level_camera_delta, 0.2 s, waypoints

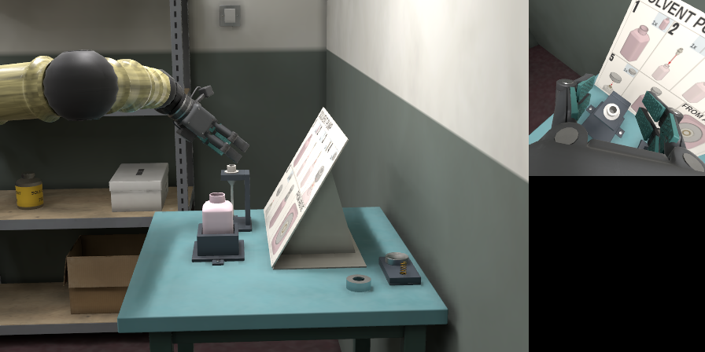R -82 363 1780, 68 65 34, 44 0 -90, 81. Base. Camera 553, 0 24 97, 100 1 0

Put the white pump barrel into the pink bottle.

R503515499500500500472 B500500500
